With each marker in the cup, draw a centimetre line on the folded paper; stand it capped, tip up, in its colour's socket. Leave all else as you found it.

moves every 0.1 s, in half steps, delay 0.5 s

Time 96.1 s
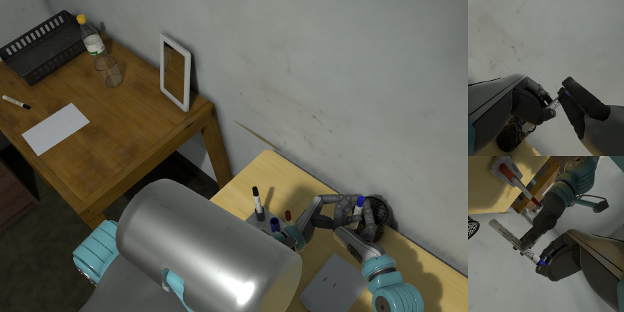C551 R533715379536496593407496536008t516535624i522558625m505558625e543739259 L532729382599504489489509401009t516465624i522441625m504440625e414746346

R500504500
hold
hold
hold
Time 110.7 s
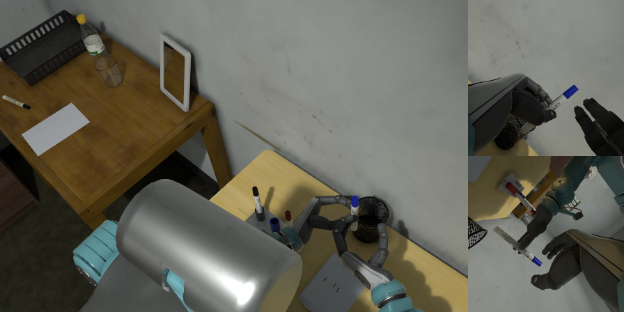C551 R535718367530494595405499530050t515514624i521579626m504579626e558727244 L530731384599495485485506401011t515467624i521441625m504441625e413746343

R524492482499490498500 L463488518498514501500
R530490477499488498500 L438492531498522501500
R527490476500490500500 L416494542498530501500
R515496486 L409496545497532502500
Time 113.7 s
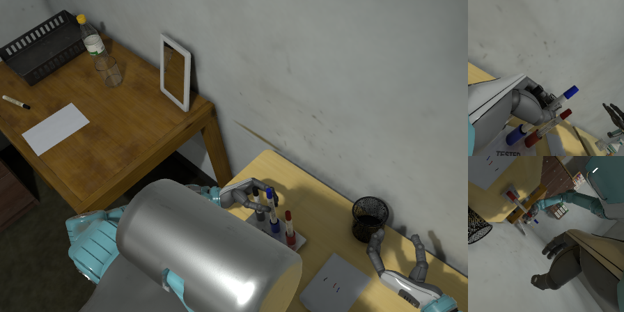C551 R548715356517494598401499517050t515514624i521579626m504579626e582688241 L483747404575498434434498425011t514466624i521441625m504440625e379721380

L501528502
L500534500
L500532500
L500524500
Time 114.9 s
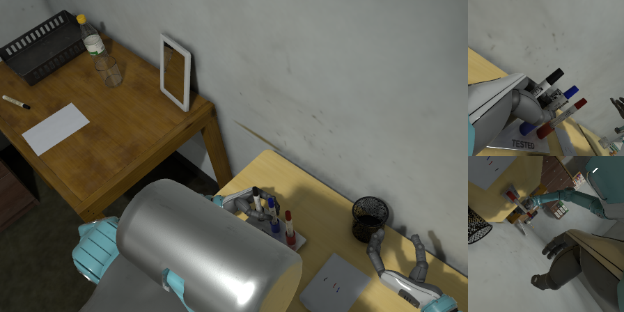C551 R548715356517494598401499517050t515514624i521579626m504579626e582688241 L483758404575498434434498425011t514466624i521441625m504440625e384726378

Lt500501500i500497500m500497500
Lt500502500i500497500m500497500
Lt500505500i500496500m500496500
Lt501504500
hold
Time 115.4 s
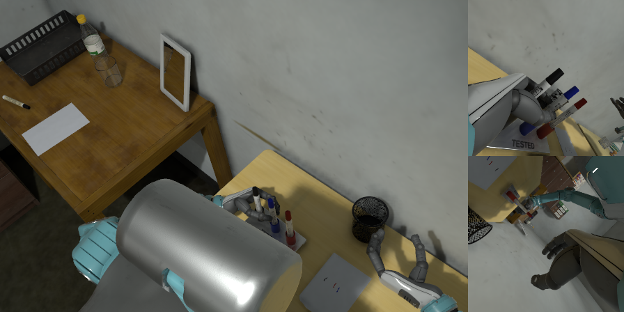C551 R548715356517494598401499517050t515514624i521579626m504579626e582688241 L483758404575498434434498425014t514469625i521440625m503439625e384726378

Lm501499500
L500492500
L502478499
L503454498e478484502
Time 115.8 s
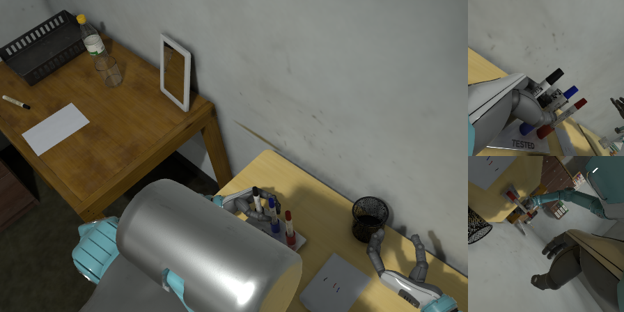C551 R548715356517494598401499517050t515514624i521579626m504579626e582688241 L483758404575498434434498425021t514472625i521436625m503435625e384726378

L505428496
L506408495i500499501
L505402494
L513414485
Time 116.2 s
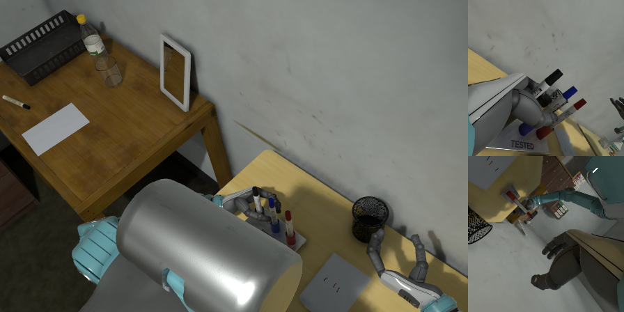C551 R548715356517494598401499517050t515514624i521579626m504579626e582688241 L484757404575498434434498425024t515473625i521435625m504434625e384726378

L530440470
L548468450502500499500
L561488438504500499500
L557498440
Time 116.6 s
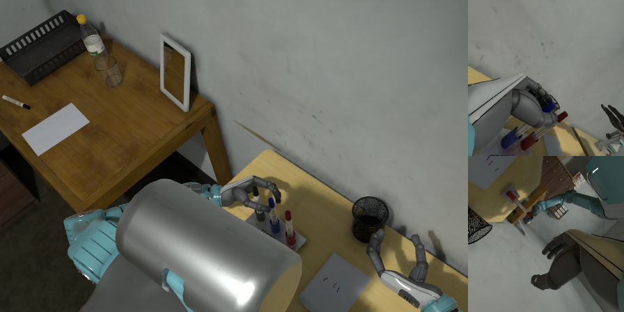C551 R548715356517494598401499517050t515514624i521579626m504579626e582688241 L485742403575498434434498425024t515473625i521434626m504434625e378720380

L544502453503500500500
L528508471
L512518486
L502528496
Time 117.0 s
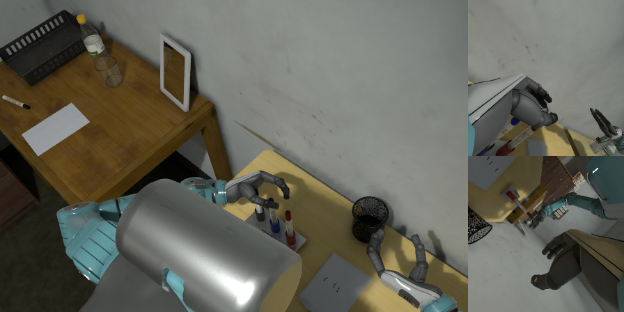C551 R548715356517494598401499517050t515514624i521579626m504579626e582688241 L492731396575498434434499425024t515473625i521433626m504434625e375715382

L500530500
L502526499
L502528499
L501530502e507520482
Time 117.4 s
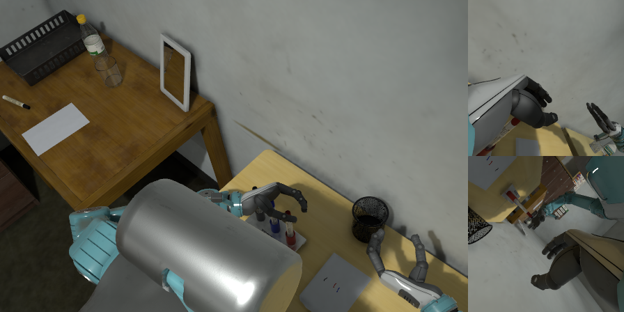C551 R548715356517494598401499517050t515514624i521579626m504579626e582688241 L500732387575499434434500425024t515473625i521433626m504434625e380720382

L500528503
L498528501
L498528501
hold
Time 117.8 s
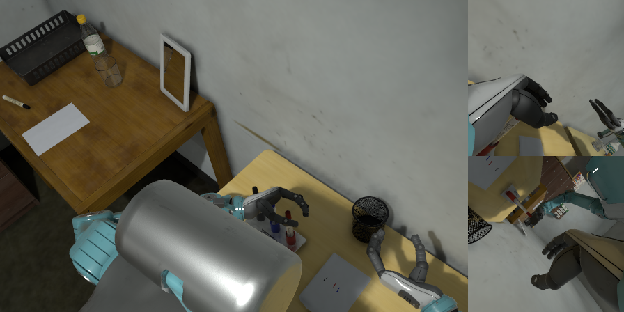C551 R548714356517494598401499517050t515514624i521579626m504579626e582688241 L500736386575501434434501425024t515473625i521433626m504434625e382722380

hold
hold
L498508501
L497492502
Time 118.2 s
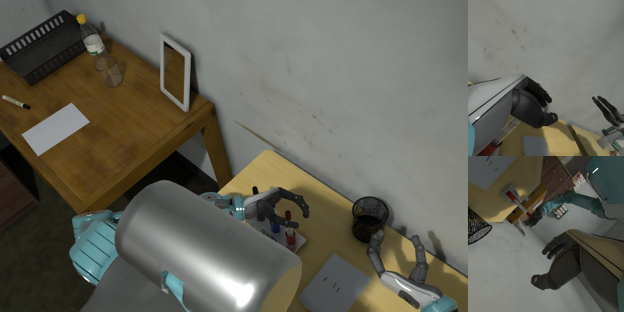C551 R548715356517494598401499517050t515514624i521579626m504579626e582688241 L501737386575506434434503425024t515473625i521433626m504434625e382722381

L498480504
L497472502
L488458501492498493500
L471450505498496497500
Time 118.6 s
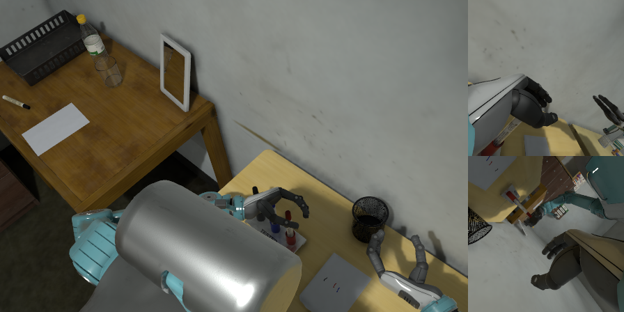C551 R548715356517494598401499517050t515514624i521579626m504579626e582688241 L501737386575507434434503425024t515473625i521433626m504434625e381721381

L446450512499492498500
L425454515499488498500
L414456516499488498500
L411458516499488498500
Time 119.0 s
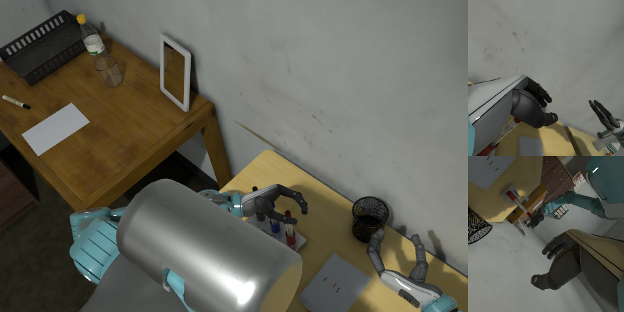C551 R548715356517494598401499517050t515514624i521579626m504579626e582688241 L500732387575501434434500425024t515473625i521433626m504434625e380720382

L412460517499488498500
L418464515499488498500
L439478512500490500500
L462494507
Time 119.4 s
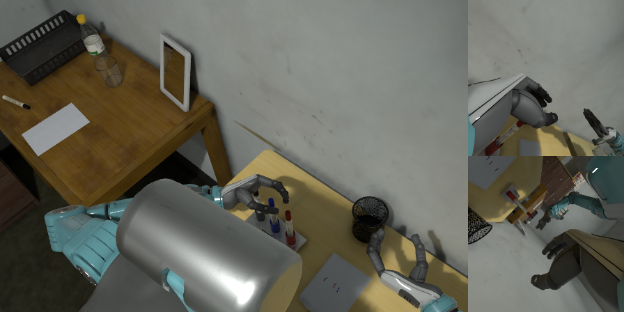C551 R548714356517494598401499517050t515514624i521579626m504579626e582688241 L488722390580501440440500420024t515473625i521433626m504434625e370713379

L484500505
L494502502
hold
hold
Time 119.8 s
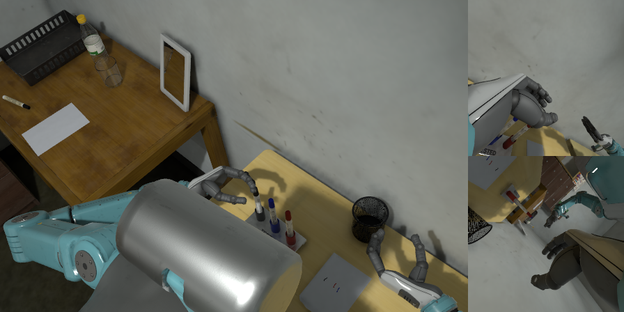C551 R548714356517494598401499517050t515514624i521579626m504579626e582688241 L470714393585500447447499415024t515473625i521433626m504434625e356701369

hold
hold
hold
hold
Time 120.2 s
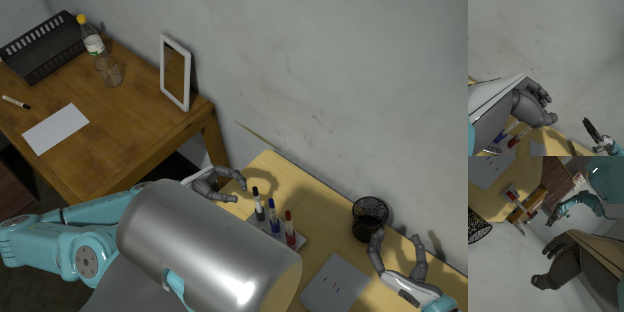C551 R548715356517494598401499517050t515514624i521579626m504579626e582688241 L467714394585500448448500415024t515473625i521433626m504434625e353698366

hold
hold
hold
hold
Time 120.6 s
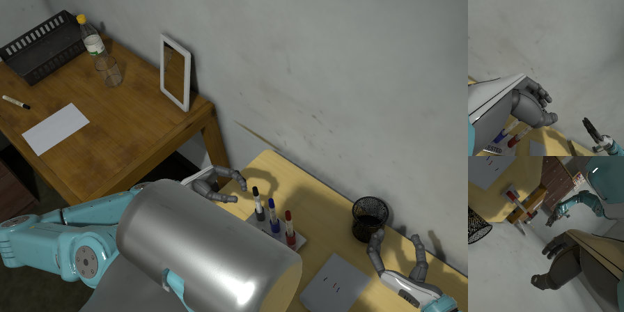C551 R548715356517494598401499517050t515514624i521579626m504579626e582688241 L467714394585500448448500415024t515473625i521433626m504434625e353699366

hold
hold
hold
hold
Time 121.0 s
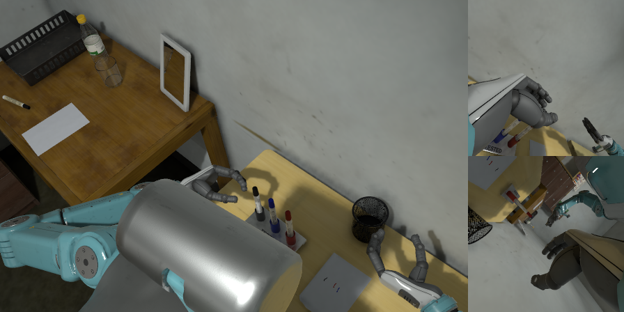C551 R548715356517494598401499517050t515514624i521579626m504579626e582688241 L467714394585500448448500415024t515473625i521433626m504434625e353699366

done
